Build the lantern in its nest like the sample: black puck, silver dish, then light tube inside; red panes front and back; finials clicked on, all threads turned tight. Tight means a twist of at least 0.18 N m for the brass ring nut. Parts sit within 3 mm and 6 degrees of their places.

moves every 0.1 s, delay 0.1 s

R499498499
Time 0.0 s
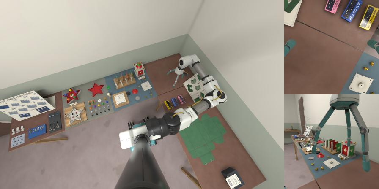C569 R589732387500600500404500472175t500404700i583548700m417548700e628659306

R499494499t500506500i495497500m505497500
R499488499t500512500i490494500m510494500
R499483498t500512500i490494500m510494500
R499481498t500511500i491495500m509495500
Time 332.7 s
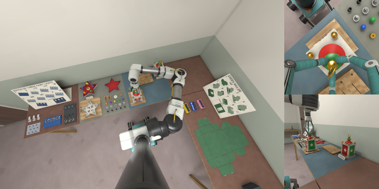C569 R484730350500600500451500587018t500486699i514507699m487509699e572663353

R499499499500570500500m507493497
R499499499500570500500
R500499499500571499500
R500499499500571499500
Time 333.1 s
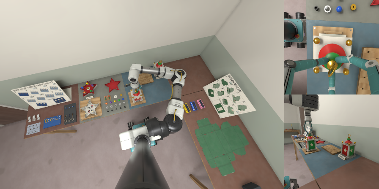C569 R484730350499600500529501596018t500486699i514507699m486509699e572664353

R500499499500570500500
R500499499501570500500t500509497i486496496m508493497
R500499499501570500500t500511496i485495495m510492496e503502499
R500499498500570500500t500512496i483494494m512492495
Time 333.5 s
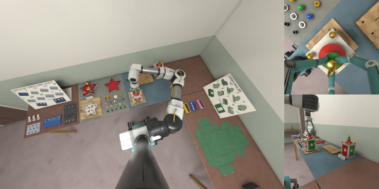C569 R484730351500600500590500544018t500485699i514507699m486508698e572666352

R500499498500570500500i484493494
R501499498500571500500
R501499498500571500500
R500499497500570500500
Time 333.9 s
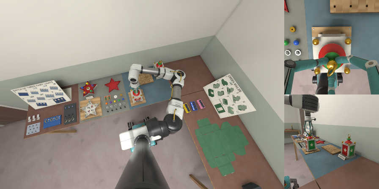C569 R484730351500600500593501464018t500486699i514507699m486507698e572667352

R500499497500570500500
R500499498499570500500
R500499498499570500500
R500499498499570500500e501504499
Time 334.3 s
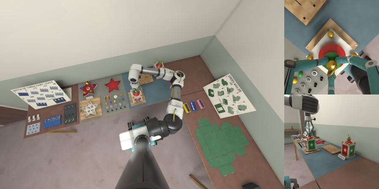C569 R484730351499600500537501407018t500486699i514507699m486507698e572669352

R499499497500570499500m513494495
R499499497500571499500
R499499497500571500500
R499499497500570500500
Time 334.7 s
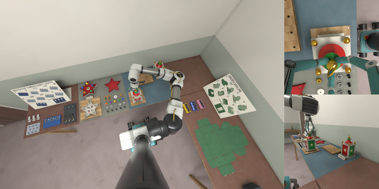C569 R484730351500600500457500409018t500486699i514508699m486508698e571671351

R499499497500564500500
R498499498500554500500i485492494m514493495
R498499498500539500500
R498499497500522500500
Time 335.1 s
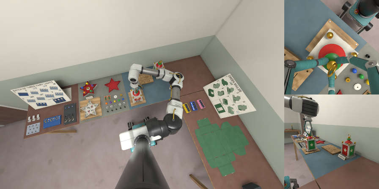C569 R484730350500600500407500463018t500486699i513508699m486508698e571673351

hold
hold
hold
hold
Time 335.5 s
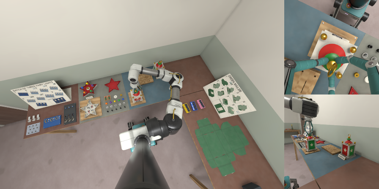C569 R484730350500600500402500482018t500486699i513507699m486508698e570674351

Rt500506498i493496498m507497498
Rt500501500i500500501m501500500
Rt500499500i501501500m499500500
Rt500499500i501501500m499501500
R499499498t500498500i502501500m499501500
Rt500498500i502501500m498502500
Rt500497500i503502500m497502500
Rt500497500m498501500
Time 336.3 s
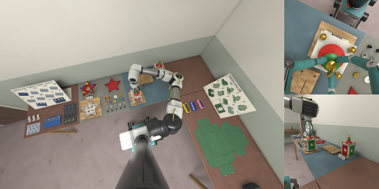C569 R484730350500600500402500482025t500482699i516509699m483510699e570674351

Rt500497500
Ri501501500
R499499499500494500500i501501500
R499499499500482500500t500499500
R499499499500465500500
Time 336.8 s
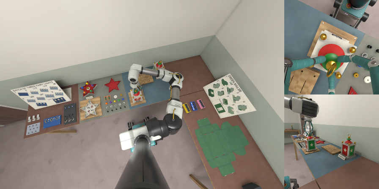C569 R484730350500600500402500481030t500478699i519511699m481511699e570674351

R499499499500449500500
R500499499500439500500
R500499499500434500500
R499499499500432500500
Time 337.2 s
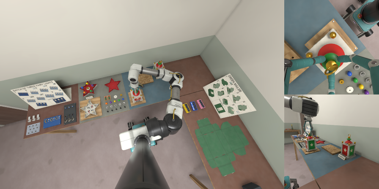C569 R484730350500600500424500435031t500478699i519511699m481511699e571673351

R499498499500431500500
R499499498500430500500e504490501
R499499498500430500500
R499499498500431500500
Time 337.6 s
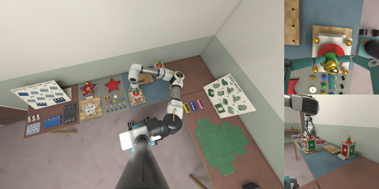C569 R484730350500600500493500400031t500478699i519511699m481511699e571670352

R499499499500431500500
R500499499500431500500
R500499499500431500500
R500499499500431501500
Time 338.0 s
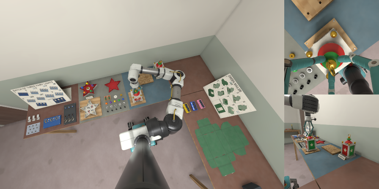C569 R484730350500600500568499426031t500478699i519511699m481511699e571668352

R499499498500430501500
R499499498500430500500
R499499498500430500500
R499499499500431500500
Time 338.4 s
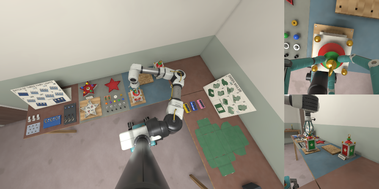C569 R484730350500600500600500498031t500478699i519511699m481511699e572666352

R499499499500431500500
R500499499500431500500
R499498499500431500500e504493500
R499499499500436500500
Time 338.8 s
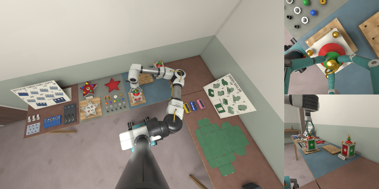C569 R484730350500600500570500571031t500478699i519511699m481511699e572665352

R499499499500446500500
R500499499500461500500
R499498499500478500500
hold
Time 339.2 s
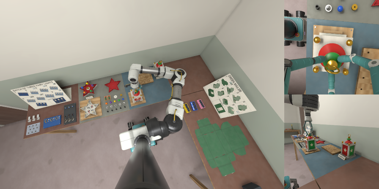C569 R484730350500600500512500599031t500478699i519511699m481511699e572663353

R499499498
hold
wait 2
Rt500503500i498499500m501500500
Rt500505500i496498500m503498500
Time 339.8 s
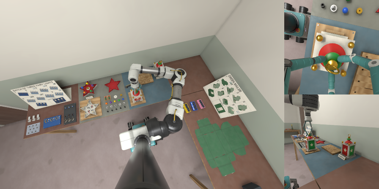C569 R484730350500600500504500600031t500478699i519511699m481511699e572663353

hold
Rt500505500i496498500m503498500
Ri496498500m503498500
Ri501500500m503499501
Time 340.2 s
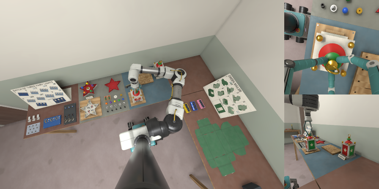C569 R484730350500600500504500600022t500484700i516509699m485509699e572663353

Rt500503499i496498499m502499500
Rt500507497i491495496m507496497
R499499499500502500500t500509497i488493496m509495496
R499499499500513500500
R500499499500527500500t500507498
R500499499500544500500
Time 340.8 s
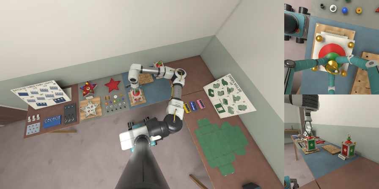C569 R484730350500600500508500600018t500485699i515508699m486508699e572663353

R500499499501557500500i488496497m508494497
R499499499501565500500
R500499499500569500500
R500499499500570500500
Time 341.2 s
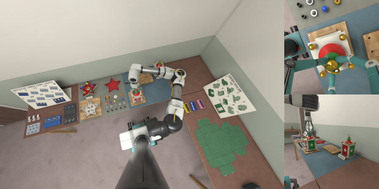C569 R484730350500600500562500579018t500485699i515507699m487508699e572664352

R500499499500570500500e502502499
R500499498500570500500t500509497i486496495m509493496
R500499498500571500500t500510497i485496495m511492496
R500499498500571500500t500511496i483495494m512492495
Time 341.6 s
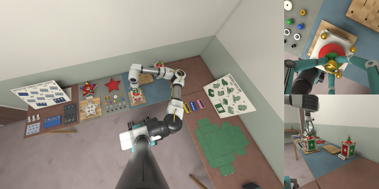C569 R484730350500600500600500509018t500485699i515507699m487508699e572666352

R500499498500569499500i484495494
R500499498500562499500
R500499498500554500500m513492495
R500499498500548500500
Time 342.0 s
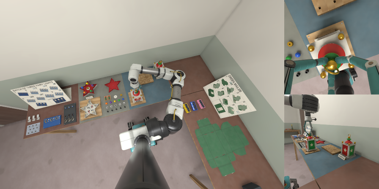C569 R484730350500600500576500435018t500485699i514507699m486507699e572667352

R500499497500545500500
R500499497500545500500
R500499497500544500500
R500499497500544500500
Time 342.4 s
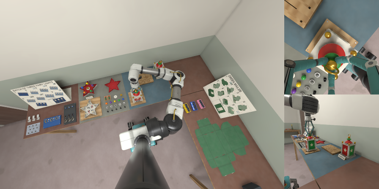C569 R484730350500600500530500405018t500485699i514507699m486508699e572669352

R499499498500543500500i484497495m512490495
R499499498500535500500
R499499498500526500500
R499499498500496500500i483499495m512489495
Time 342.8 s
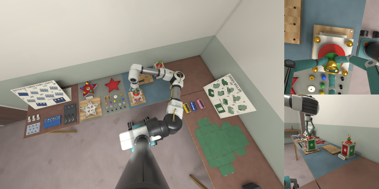C569 R484730351500600500482500402018t500485699i514506699m487508699e572671351

hold
hold
hold
hold
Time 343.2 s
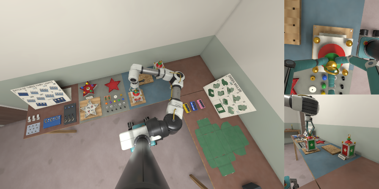C569 R484730350500600500485500401018t500485698i513507699m486507699e571671351

Rt500508498i488498497m510492496
Rt500503499i496499499m503497499
Rt500499500i501500500m499500500
Rt500499500i501501500m499501500
R499499499t500499500i501502500m499501500
Rt500498500i501502500m498501500
Rt500494500i505503500m495503500
Rt500493500i506504500m495504500
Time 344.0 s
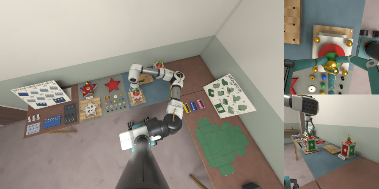C569 R484730351500600500486500401023t500482699i516509699m484508699e571671351

hold
hold
R499499498500498500500t500499500
R500499498500488500500
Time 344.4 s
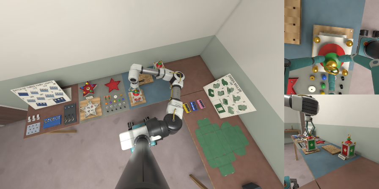C569 R484730351500600500486500401036t500476699i521512699m479512699e571671352

R500499499500475500500
R500499499501459500500
R499499499501447500500
R499499499501439500500
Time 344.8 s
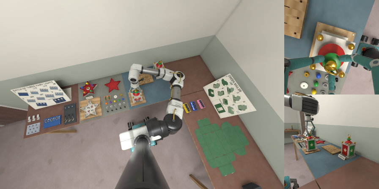C569 R484730351499600500510500400037t500475699i521512699m479512699e571670352

R499498499500436499500
R500499499500435499500
R499499498500434499500
R499499498500434500500
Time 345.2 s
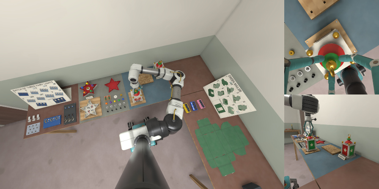C569 R484730351500600500573500432037t500475699i521512699m479512699e571668352

R499498499500434500500
R499496499500435500500
R499494499500435500500
R499489498500434500500
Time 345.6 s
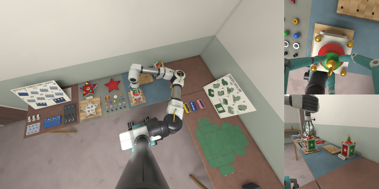C569 R484730351500600500600500502037t500475699i521512699m479512699e571667352

R500486498500436500500
R500484498501444500500
R500486498501455500500e504490500
R499491498500472500500e503492500
